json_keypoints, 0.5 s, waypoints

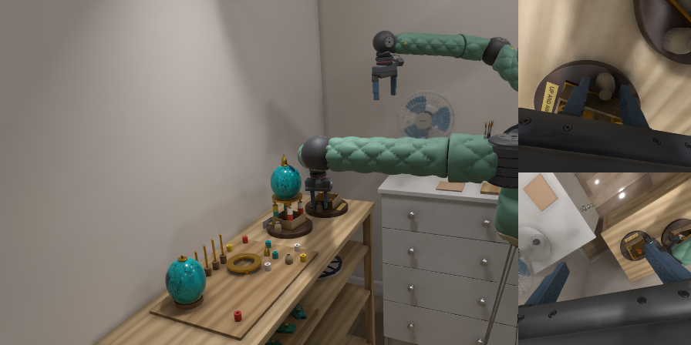R 727 -145 1328, 0 0 -100, 0 100 0, 110. L 922 73 870, 0 1 -100, 87 49 0, 42. Base. Camera -373 1497 1644, 73 -62 -30, -67 -74 -9
{"right": {"points": [727.1, -144.9, 1448.1, 726.8, -209.9, 1328.1, 726.8, -79.9, 1328.0]}, "left": {"points": [921.8, 71.9, 990.3, 948.6, 87.9, 870.4, 894.8, 57.5, 870.2]}, "base": [0.0, 0.0, 0.000]}

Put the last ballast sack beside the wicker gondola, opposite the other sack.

{"right": {"points": [726.6, -144.7, 1448.6, 726.3, -209.9, 1328.7, 726.3, -79.9, 1328.4]}, "left": {"points": [865.6, 102.8, 1057.2, 892.2, 118.9, 937.3, 838.4, 88.4, 937.2]}}
